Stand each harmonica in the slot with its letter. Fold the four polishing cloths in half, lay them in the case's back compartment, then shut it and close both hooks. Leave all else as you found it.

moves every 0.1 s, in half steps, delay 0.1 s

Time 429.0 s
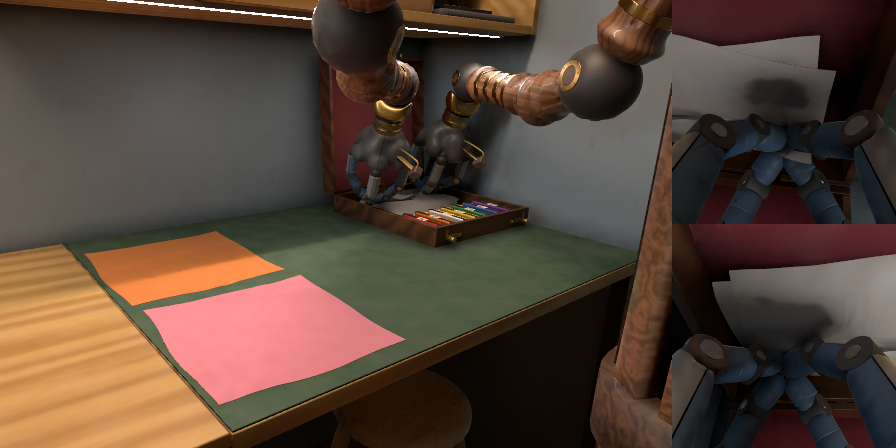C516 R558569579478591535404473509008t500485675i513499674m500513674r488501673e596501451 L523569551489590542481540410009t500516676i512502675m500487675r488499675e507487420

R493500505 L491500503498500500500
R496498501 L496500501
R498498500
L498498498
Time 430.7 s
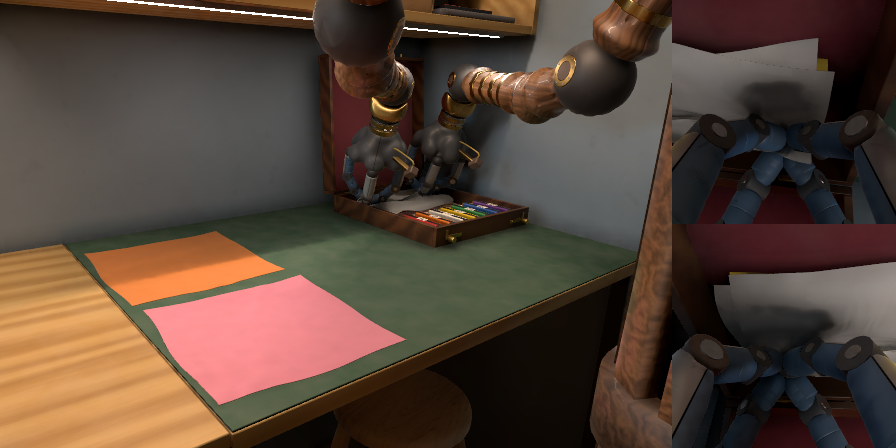C516 R557570580478591535404473509008t500485675i513499674m500513674r488501673e595499453 L521570553489590542481539410009t500516676i512502675m500487675r488499675e508485423

hold
hold
R501496496
L500496498
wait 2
L501498496
R498496498
L500496498t500496499i495498498m500505498r504501498
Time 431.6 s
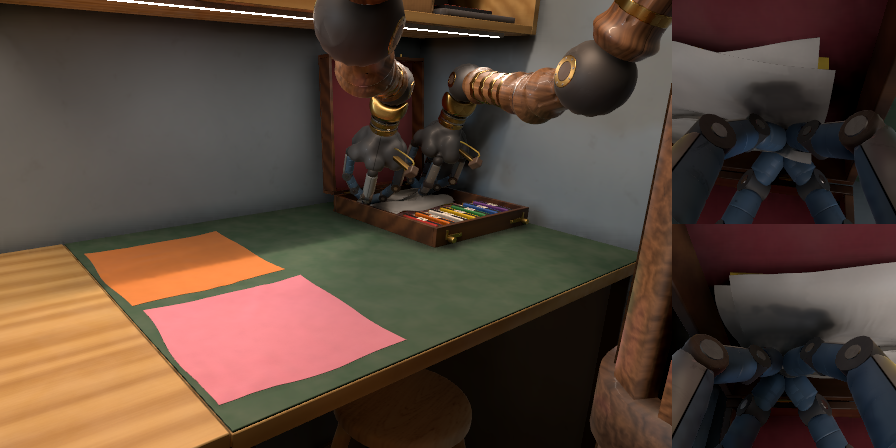C516 R557569580478591535404473509008t500485675i513499674m500513674r488501673e595500453 L522570553489590542481539410009t500516676i512502675m500487675r488499675e508485423

L500496498t500500501i500498500m501500500r499501500
Rt500502499i497501499m500498499 L500496498t500505502i508498503m501493503r492501503
R500494498t500498501i502501502m500502502r497499502 L500496498502500500500t500507502i510498503m500491503r490501504
R498492498t500494503i507501504m500508504r492499504 L500492498i509499503m500491503r491500504
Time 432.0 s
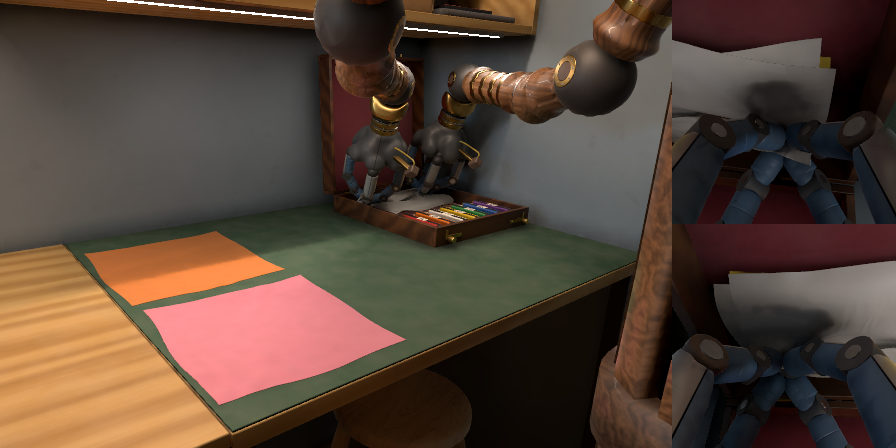C516 R557569580478591535404473509008t500485675i513499674m500513674r488501673e595500453 L522570553489590542481539410012t500517677i514501676m500485676r486500676e508485423

R498488500502500500500t500493503i509501504m500509504r490500505 L498488498502500502500m500495502r495500502
R498484500504498501500i507500503 L496484499504500503500i501500500m500498500r498500500
R496482499504498503500r496500502 L496482499504500503500
R496480499503500505500 L496480499504500503500
